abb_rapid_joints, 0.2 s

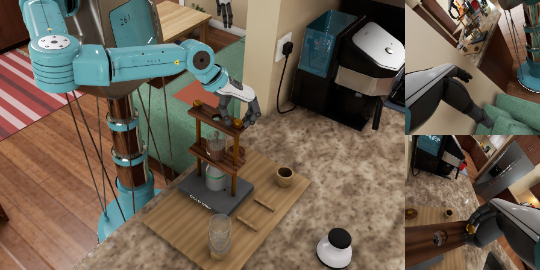R joints 89 49 -96 97 73 -49 25, 532 -199 329, 0 -1 -100, 87 49 -1, 28, tips 15 25 124, 22 68 125, 4 69 125. L joints 75 115 -108 105 134 -48 -90, 200 510 244, 0 0 -100, -64 77 0, 96, tips 15 12 123, 21 -106 124, 4 -106 125. Torso joints 582. Base. Camera 772 -912 938, -32 68 -66, 91 42 -1
T_ROB_R: MoveAbsJ [88.9,48.6,-96.2,96.6,73.1,-48.7,25.2], vmax, fine, tool0;
T_ROB_R: g_MoveTo 27.9;
T_ROB_R: Set_thumb [14.7,25.5,124.1];
T_ROB_R: Set_index [21.7,68.3,125.2];
T_ROB_R: Set_middle [4.3,68.6,125.0];
T_ROB_L: MoveAbsJ [74.6,115.2,-107.5,104.6,134.1,-47.7,-90.0], vmax, fine, tool0;
T_ROB_L: g_MoveTo 96.0;
T_ROB_L: Set_thumb [15.2,12.0,123.1];
T_ROB_L: Set_index [21.2,-105.7,124.2];
T_ROB_L: Set_middle [4.1,-106.2,125.3];
Set_torso [582.1];
Set_base [0.0,0.0,0.0];

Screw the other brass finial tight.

T_ROB_R: MoveAbsJ [86.4,47.6,-92.3,87.4,95.3,-48.6,-13.0], vmax, fine, tool0;
T_ROB_R: g_MoveTo 29.2;
T_ROB_R: Set_thumb [14.7,25.2,124.2];
T_ROB_R: Set_index [21.6,67.9,125.2];
T_ROB_R: Set_middle [4.4,68.7,125.0];
T_ROB_L: MoveAbsJ [74.5,115.2,-107.5,104.5,134.1,-47.8,-89.9], vmax, fine, tool0;
Set_base [0.0,-0.1,0.0];
